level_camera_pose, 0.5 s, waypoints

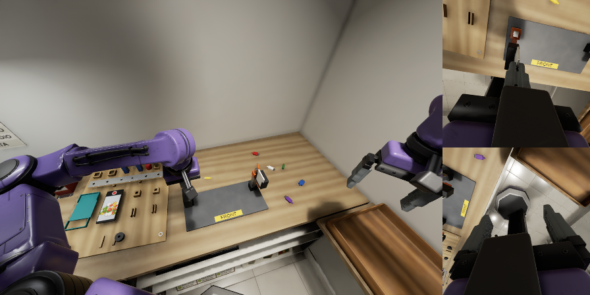R 363 328 197, 0 100 0, 84 0 -55, 94. L -116 453 298, -4 99 16, 96 0 27, 3. Base. Camera 685, 0 69 73, 100 0 0
R591582299500600500584500445094 L471613324496599516596500527003 B500500500

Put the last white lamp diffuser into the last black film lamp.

L470614323498600509596500527000
